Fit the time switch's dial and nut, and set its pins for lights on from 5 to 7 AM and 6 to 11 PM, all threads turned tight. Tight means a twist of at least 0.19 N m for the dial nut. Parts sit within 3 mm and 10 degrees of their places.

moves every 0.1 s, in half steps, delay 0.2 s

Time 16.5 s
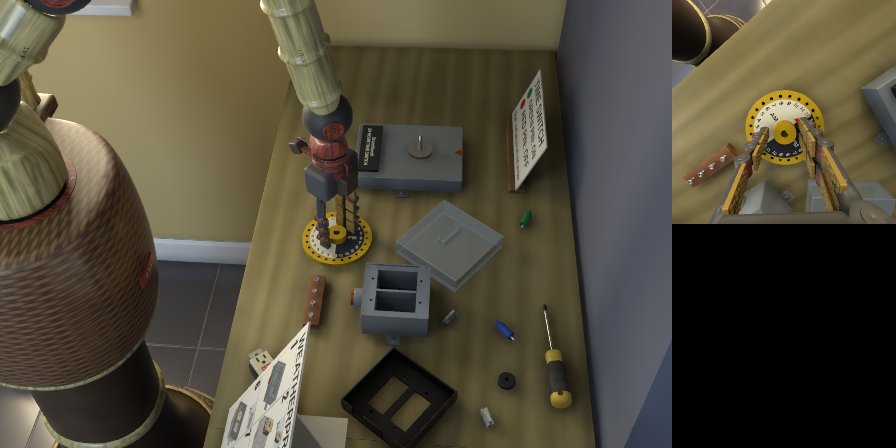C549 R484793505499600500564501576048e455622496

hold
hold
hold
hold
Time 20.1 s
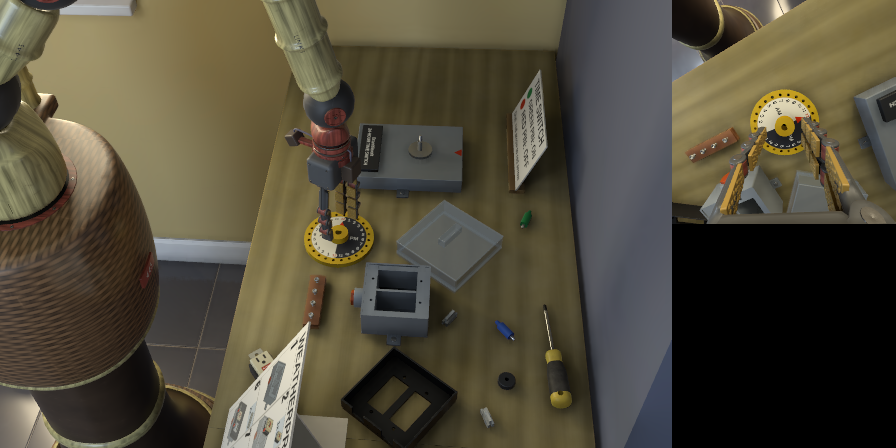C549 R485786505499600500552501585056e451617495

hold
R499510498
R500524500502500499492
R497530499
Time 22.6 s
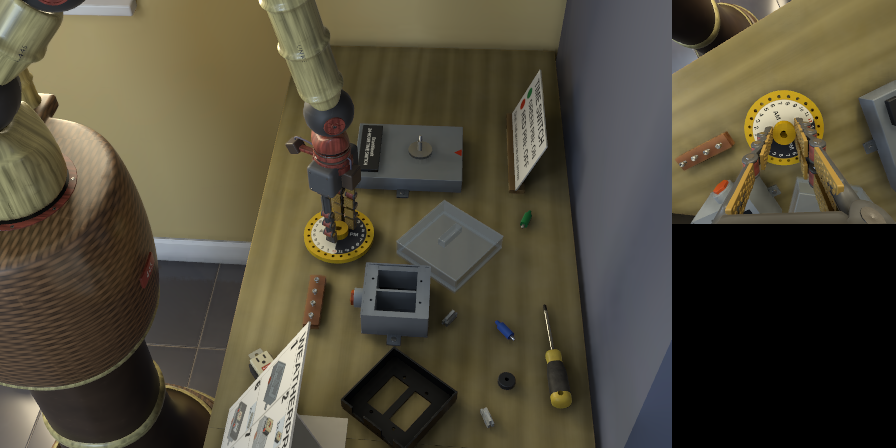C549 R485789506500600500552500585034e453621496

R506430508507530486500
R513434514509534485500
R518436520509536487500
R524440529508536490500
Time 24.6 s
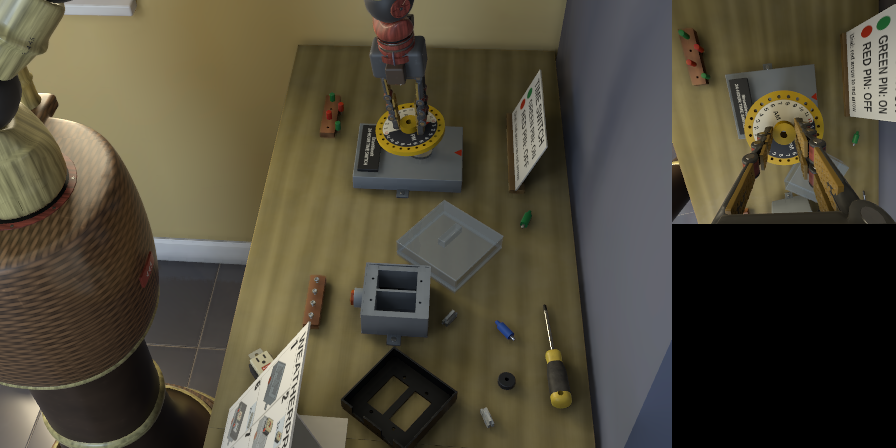C549 R521763547511599505597490477034e446615511

R525530530495530513500
R512534517497520508500
R502530504500508504500
R497516497
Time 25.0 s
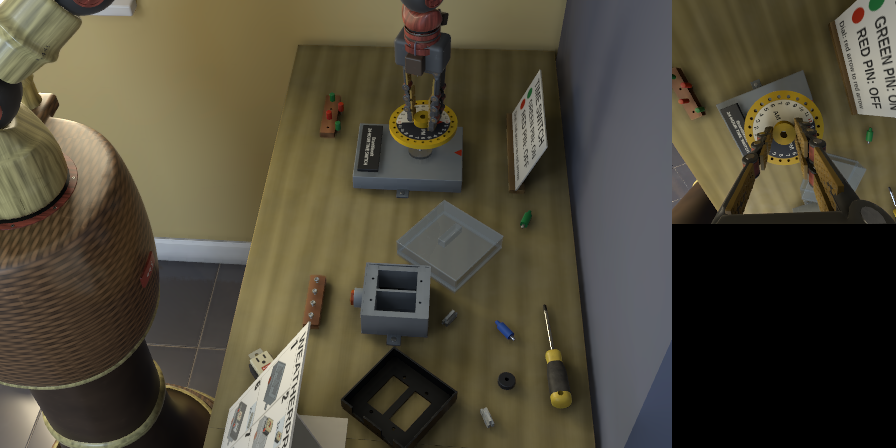C549 R528768555501600500590499456034e453628517

hold
hold
hold
hold
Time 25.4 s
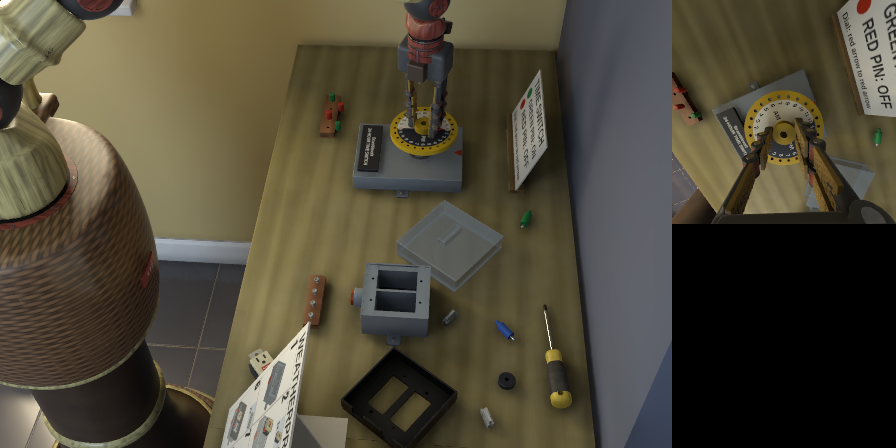C549 R528772555501600500589500455034e455633518

R492498502497500499500
R484498503
R484498503
R491500500
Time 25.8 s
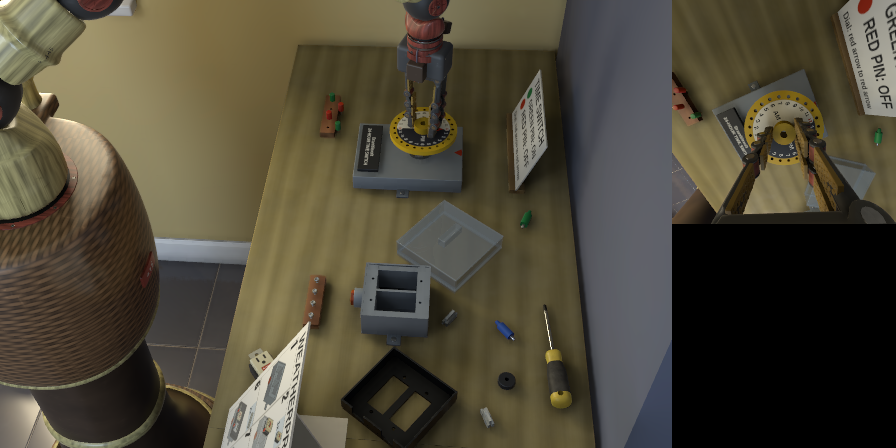C549 R527772556501600499589499455034e455633518

R499506498
R499512498
R499514498
R497514497
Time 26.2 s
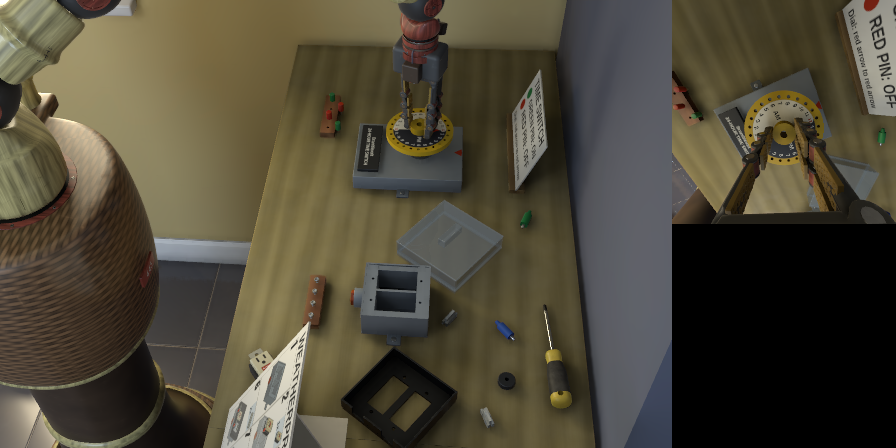C549 R526774556501600499589499455034e454633519

R495514498
R497514497
R497514497
R497516497
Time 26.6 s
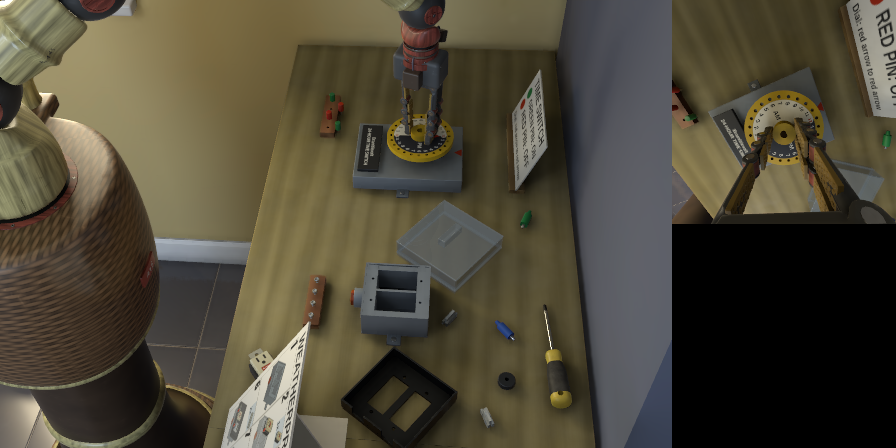C549 R526777556501600499589499455034e455636519

R495518498
R495518498
R495514498
R495508498
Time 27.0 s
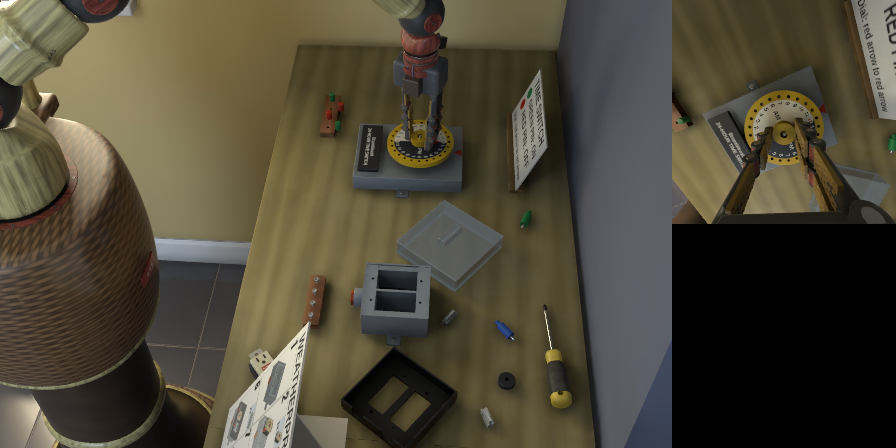C549 R526781556501600499589499455034e456638520

R495502498
hold
hold
R497500497
R497502497501500502514
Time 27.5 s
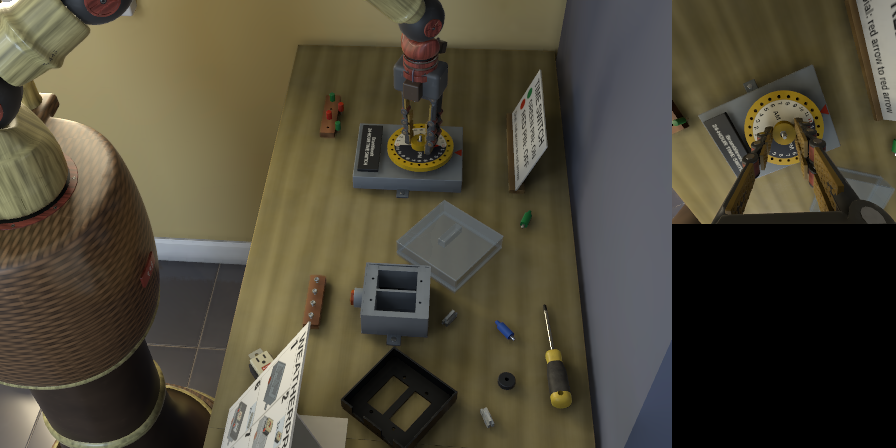C549 R526784556501600499589499455034e457640520

hold
R497502499500500500500
hold
hold
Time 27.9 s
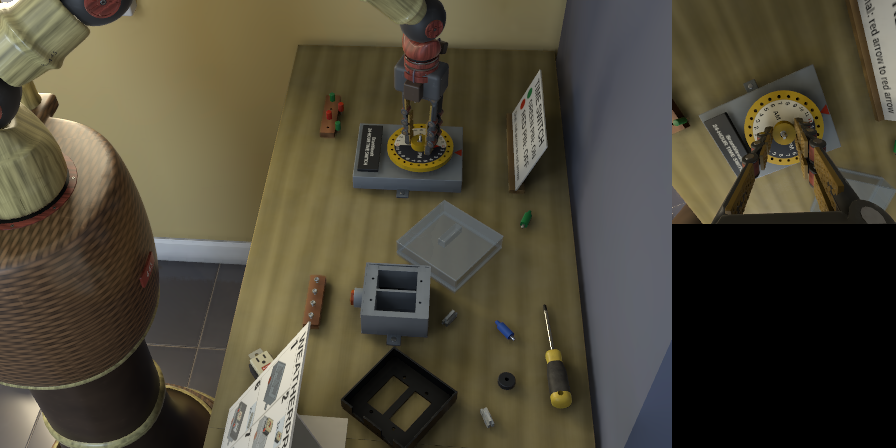C549 R526784556500600500589500454036e457641520

hold
R497496497
R497482497
R498464495501500497500
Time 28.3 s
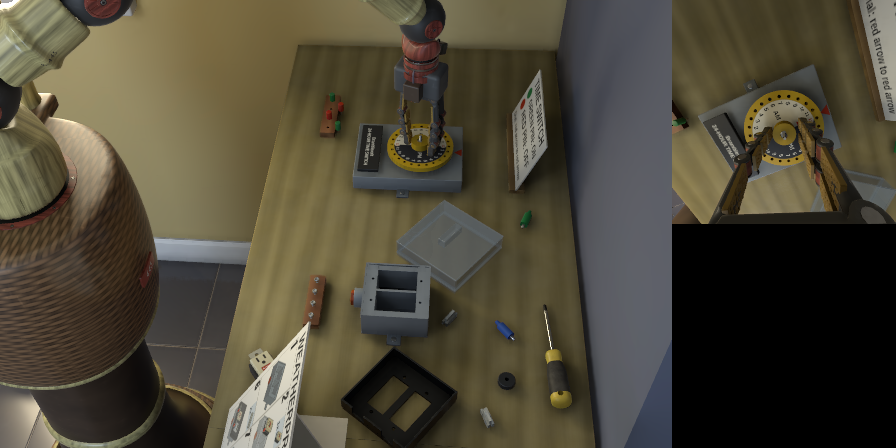C549 R526784556501600499589499455047e457641520

R500436487504496489500
R503422468507492481500
R508426437511488475500
R515448407510486473500
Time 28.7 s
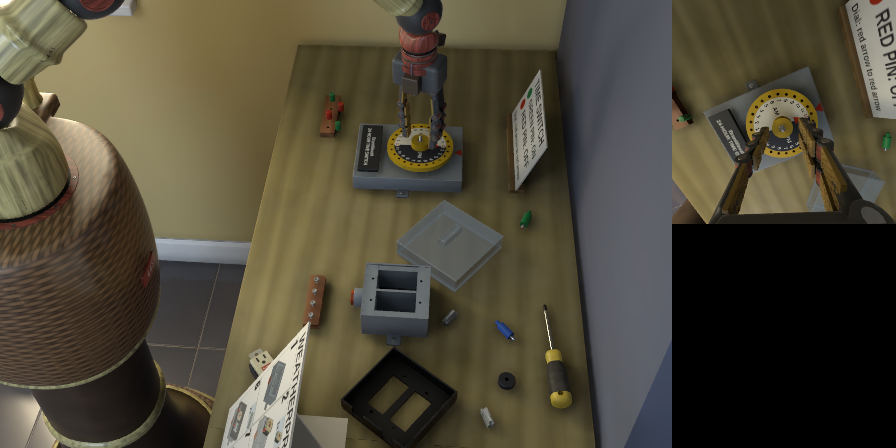C549 R527777555505600501590496456048e455635519

R520472390505486473500
R523486386500486476500
R520496385497486479500
R521496387494486483500
